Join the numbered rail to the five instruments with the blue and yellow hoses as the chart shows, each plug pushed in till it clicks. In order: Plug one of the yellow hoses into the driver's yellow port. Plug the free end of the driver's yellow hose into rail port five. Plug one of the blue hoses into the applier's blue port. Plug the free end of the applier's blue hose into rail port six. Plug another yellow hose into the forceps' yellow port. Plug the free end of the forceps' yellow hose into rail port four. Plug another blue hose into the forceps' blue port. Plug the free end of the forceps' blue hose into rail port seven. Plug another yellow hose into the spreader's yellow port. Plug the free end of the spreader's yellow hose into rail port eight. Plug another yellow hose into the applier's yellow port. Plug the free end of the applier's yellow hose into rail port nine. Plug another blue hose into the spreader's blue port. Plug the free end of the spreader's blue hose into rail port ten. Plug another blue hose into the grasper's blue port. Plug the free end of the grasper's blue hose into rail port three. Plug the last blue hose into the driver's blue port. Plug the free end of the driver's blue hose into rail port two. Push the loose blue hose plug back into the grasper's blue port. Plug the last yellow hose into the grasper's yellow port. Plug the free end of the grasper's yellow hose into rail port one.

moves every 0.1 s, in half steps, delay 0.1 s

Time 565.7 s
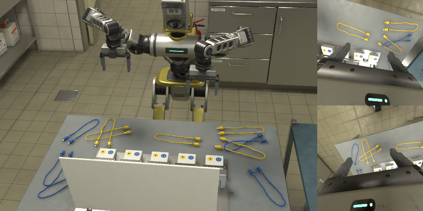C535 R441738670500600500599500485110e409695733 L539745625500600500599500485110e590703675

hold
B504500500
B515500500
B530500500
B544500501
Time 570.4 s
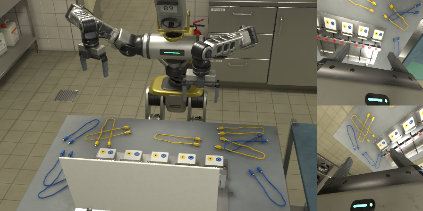C535 R422716627502600495577496436110e397677697 L532724579500600500599500485110e583681630

R456504518498560493500e489510534
R454506519498564491500
R455508521501568490500
R455512521501572490500
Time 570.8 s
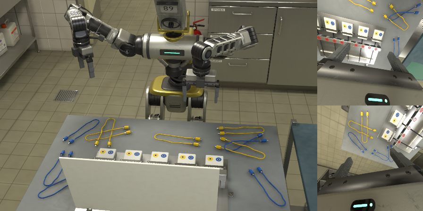C535 R412717631505600492538491408110e394681705 L533724579500600500599500485110e583682630

R457516522501574488500
R459520522502574486500
R461524523504574485500
R466528520505576483500
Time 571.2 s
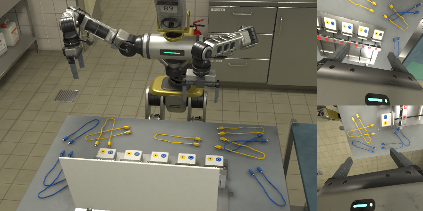C535 R402721636510599489481491402110e390687712 L533724579500600500599500485110e583682630

R470530519507578481500
R473534518509576480500
R478536515512576478500
R485540511514574477500e487540517
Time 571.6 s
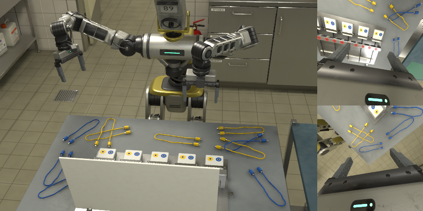C535 R396728640519597486429504429110e387696717 L533724579500600500599500485110e583682630

R492542508516572477500e485546509
R497542505518572478500e487544503
R500542500520570478500e489542501 L500500500
R505542497520566478500e490542497
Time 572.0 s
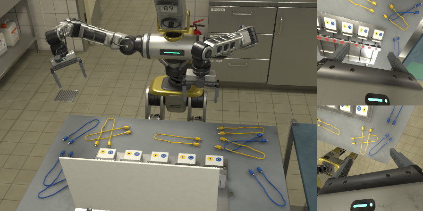C535 R394737642528595486405525479110e384706719 L532724579500600500599500485110e583681630

R512542495522562479500e491544496
R517540492524560479500e491542487
R519538489526558480500e492540483
R522534485527554482500e494534482
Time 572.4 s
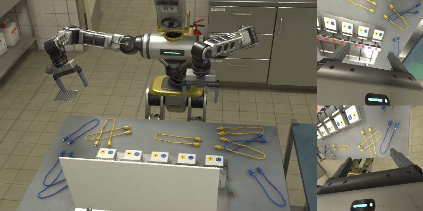C535 R397745641536592486411538523110e382713718 L532724580500600500599500485110e583681630

R527532484527550484500e493532478
R529530485526548486500
R529526483528546487500
R531526483528542489500e499526473 Le502500501
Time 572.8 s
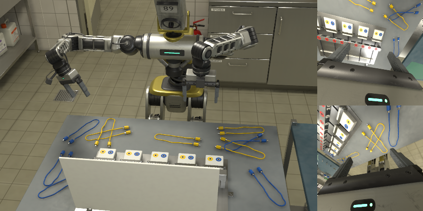C535 R403753637544589490436539567110e381723711 L533724579500600500599500485110e583682630

R529522483525538492500e500514477
R531518483524538494500e498514477
R531518485524534494500e499514473
R528514487522530495500e500512475
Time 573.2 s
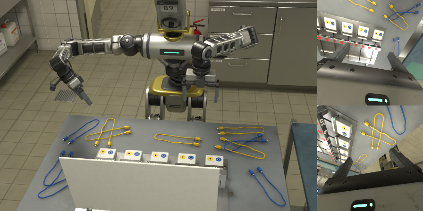C535 R410758633547588494462526589110e381726706 L533724580500600500599500485110e583682630

R526512486521528497500e500508475
R524510488519526499500
R521508489516522500500
R521508491515518500500
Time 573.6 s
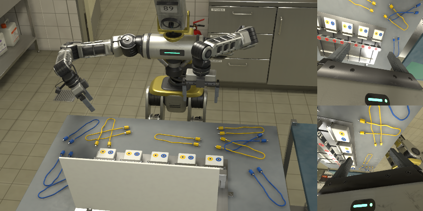C535 R415760630548588498480514597110e381728702 L533724579500600500599500485110e583682630

R517506492513516499500
R514504493510514501500
R512504495508512500500e501496490
R509504496506508500500
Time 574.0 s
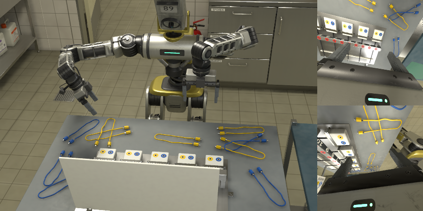C535 R419762629548588501493503600110e381729697 L532724579500600500599500485110e583682630

R505500497504506501500
R502500499
hold
hold
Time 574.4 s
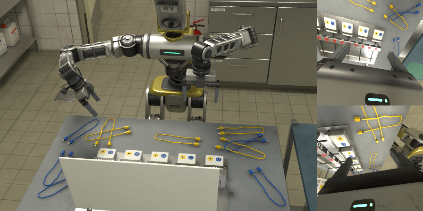C535 R420762628547588501497500600110e382729697 L533724579500600500599500485110e583682630

hold
L499502502500498500500
L499508504501494498500
L496516507502490494500
L495524511502486492500
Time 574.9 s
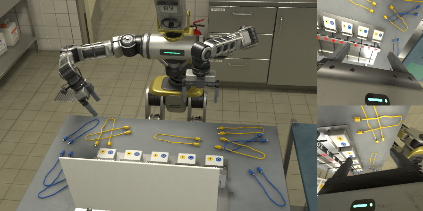C535 R420762628547588501497500600110e382729697 L532726580502600501599498489110e583682629

L495530513503480490500e496510491
L494536517501476488500e497514489
L493544521500474485500e494514490
L493548527500470485500e494516490
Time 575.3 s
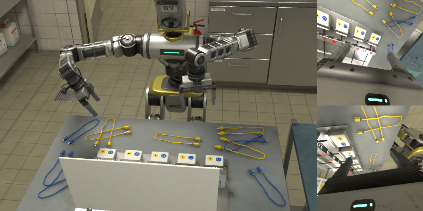C535 R420762628547588501497500600110e382729697 L531734584511599502599489507110e581684627

L494550530498466485500e495518488
L494552531494464484500e493518488
L493554535492464482500e491518487
L494554540490462483500e491520487
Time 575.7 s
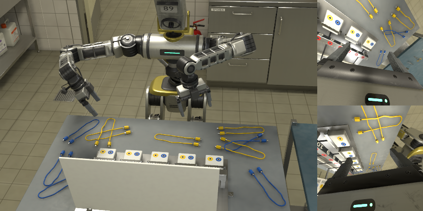C535 R420762628547588501497500600110e382729697 L529745591523597503592478533110e580688625

L496554540488462484500e493522488
L497554543486462484500e491522487
L499552545483462485500e491522487
L499548545482464489500e493524488
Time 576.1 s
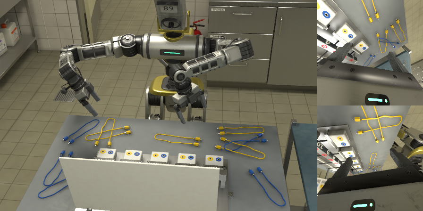C535 R420762628547588501497500600110e382729697 L529757601534594500575473561110e578693622

L499546545480464491500e493524488
L501544546479466493500e490524489
L501540544481468495500e492526490
L502534542480470497500e492522492
